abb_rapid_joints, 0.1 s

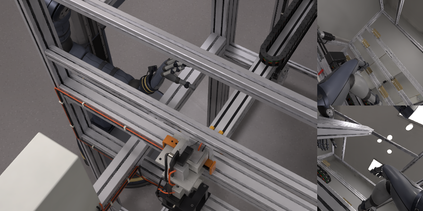R joints -22 -6 -6 100 -28 55 9, 434 -72 1105, 96 27 7, -13 20 97, 96, tips 15 -10 123, 21 103 125, 4 105 125, -13 105 122, -28 103 103. L joints -5 24 11 128 18 -40 99, 549 300 1231, 79 -61 -9, -60 -80 5, 96, tips 15 12 123, 21 -106 124, 4 -106 125, -13 -107 122, -28 -104 102. Torso joints 885. Camera 905 -815 2327, -34 41 -85, 83 56 -7
T_ROB_R: MoveAbsJ [-22.1,-6.2,-5.7,100.1,-28.4,54.8,9.1], vmax, fine, tool0;
T_ROB_R: g_MoveTo 96.0;
T_ROB_R: Set_thumb [15.0,-10.3,123.5];
T_ROB_R: Set_index [21.1,102.5,125.3];
T_ROB_R: Set_middle [3.9,104.6,125.3];
T_ROB_R: Set_ring [-12.5,104.7,121.6];
T_ROB_R: Set_little [-28.2,103.1,102.9];
T_ROB_L: MoveAbsJ [-5.0,23.6,10.8,127.8,18.0,-40.0,98.7], vmax, fine, tool0;
T_ROB_L: g_MoveTo 96.0;
T_ROB_L: Set_thumb [15.1,12.0,123.1];
T_ROB_L: Set_index [21.1,-105.6,124.2];
T_ROB_L: Set_middle [3.9,-106.2,125.3];
T_ROB_L: Set_ring [-12.6,-106.9,121.5];
T_ROB_L: Set_little [-28.1,-104.4,102.2];
Set_torso [885.1];

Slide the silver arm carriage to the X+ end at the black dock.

T_ROB_R: MoveAbsJ [-22.7,-6.8,-6.4,101.7,-20.4,48.0,4.8], vmax, fine, tool0;
T_ROB_R: Set_thumb [15.0,-9.7,123.4];
T_ROB_R: Set_index [21.1,103.4,124.6];
T_ROB_R: Set_middle [3.9,104.7,125.3];
T_ROB_R: Set_little [-28.1,103.3,103.2];
T_ROB_L: MoveAbsJ [-5.0,23.6,10.8,127.8,18.1,-40.0,98.7], vmax, fine, tool0;
